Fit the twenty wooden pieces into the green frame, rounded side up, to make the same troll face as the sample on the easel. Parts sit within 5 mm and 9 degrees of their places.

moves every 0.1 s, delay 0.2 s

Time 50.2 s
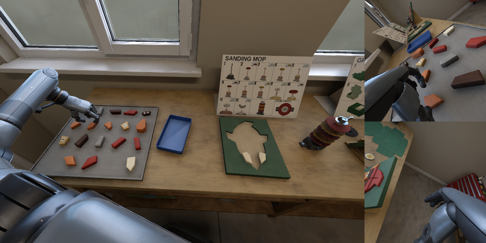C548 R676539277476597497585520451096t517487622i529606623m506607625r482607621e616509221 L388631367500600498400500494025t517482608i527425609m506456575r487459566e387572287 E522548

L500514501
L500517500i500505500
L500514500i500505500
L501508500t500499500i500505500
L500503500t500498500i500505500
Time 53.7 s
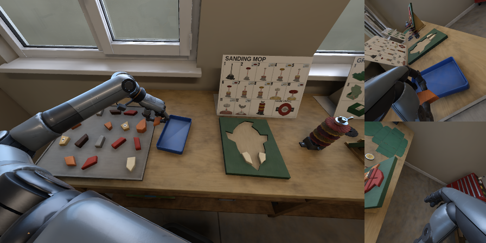C548 R676539277476597497585520451096t517487622i529606623m506607625r482607621e616509221 L479622359498600499400498497012t517474608i526436609m506455564r486457557e395578297 E522548

L562499495
L562499495
L562500495500501500500
L562500495
L563500496
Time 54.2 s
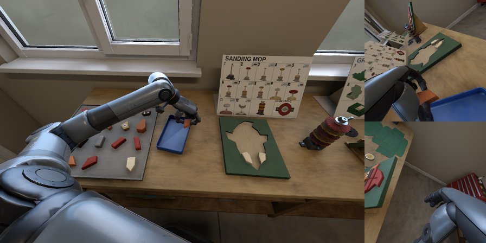C548 R676539277476597497585520451096t517487622i529606623m506607625r482607621e616509221 L512622355498600499400498499012t517474608i526436609m506455564r486457557e414586312 E522548

L563500495
L562500495
L562500495501501499500
L563500495
L563500495
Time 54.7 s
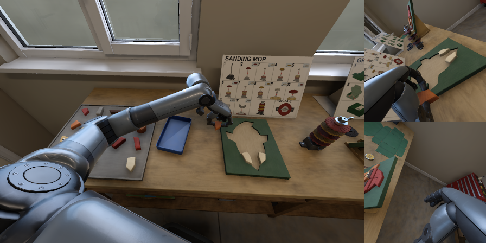C548 R676539277476597497585520451096t517487622i529606623m506607625r482607621e616509221 L546622352498600499400498500012t517474608i526436609m506455564r486457557e442589322 E522548

L563501494501501500500
L562502494
L561504495
L557509495
L550515495
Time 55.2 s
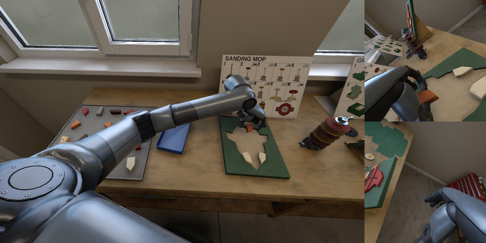C548 R676539277476597497585520451096t517487622i529606623m506607625r482607621e616509221 L579623349498600499400498501012t517474608i526436609m506455564r486457557e473583322 E522548

L534523497
L518526499501501499500
L506520501
L501511501
hold
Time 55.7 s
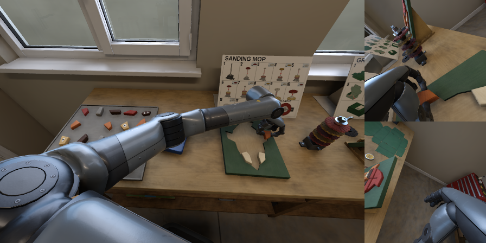C548 R676539277476597497585520451096t517487622i529606623m506607625r482607621e616509221 L595633347498600500400498502012t517474608i526436609m506455564r486457557e490580315 E522548

L500501501
L500500501
hold
L499500500500499500500
L497501500500498500500
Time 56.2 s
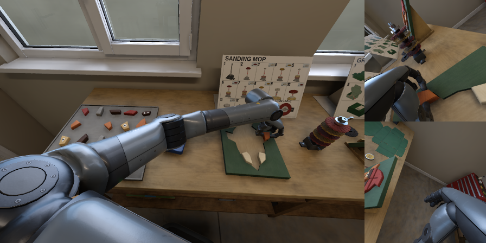C548 R676539277476597497585520451096t517487622i529606623m506607625r482607621e616509221 L595634348498600500400498502012t517474608i526436609m506455564r486457557e490581315 E522548

L496502500500498500500
L497504499
L499505499
L502505500
L504504501
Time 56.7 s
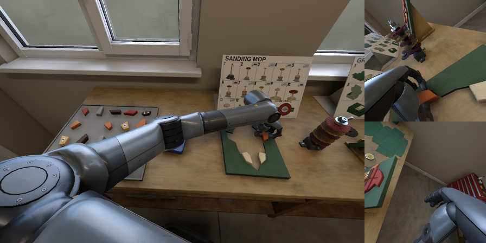C548 R676539277476597497585520451096t517487622i529606623m506607625r482607621e616509221 L594636347498600500400498500012t517474608i526436609m506455564r486457557e489582315 E522548

L503503501500499500500
hold
hold
hold
Lt501498500i499505498
L500502501t501499500i500502499
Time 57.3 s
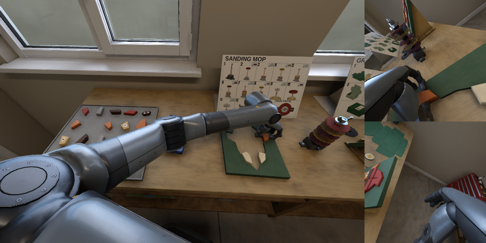C548 R676539277476597497585520451096t517487622i529606623m506607625r482607621e616509221 L595637348499600500400499499012t517474608i526436609m506455564r486457557e491582314 E522548

Lt500501500i500499500
hold
L500499501t500502500i500498501
L500494500t500503500i500497501
L498483500t500505500i501493500m500500501r500500501
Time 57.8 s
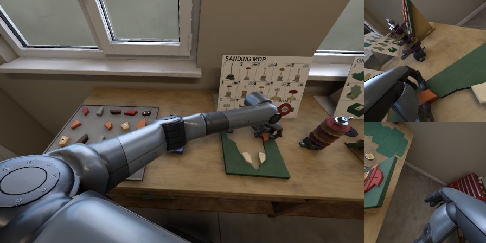C548 R676539277476597497585520451096t517487622i529606623m506607625r482607621e616509221 L595637348499600500400499499014t517475608i526435609m506455564r486457557e491582314 E522548

L494473501t500507500i501491500m500501505r500501505
L482467503500498499500t500505499i501493499m500502507r500502506
L469467505500497500500m500501508r500502507
L454474508499495500500m500500506e453507517
L444480509499494500500r500500503
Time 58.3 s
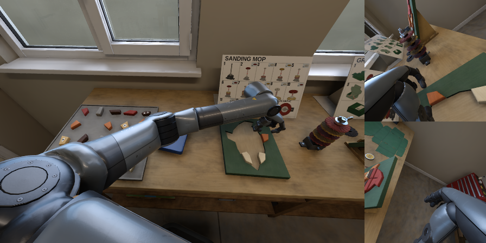C548 R676539277475597497585520451096t517487622i529606623m506607625r482607621e616509221 L588623349499600500400499496025t517483607i527425609m506457571r487459563e481582320 E522548

L439487510499494500500r500500502
L438492511499494501500m500500501
L437495511499494501500
L437496511500494501500
L437497511499494501500
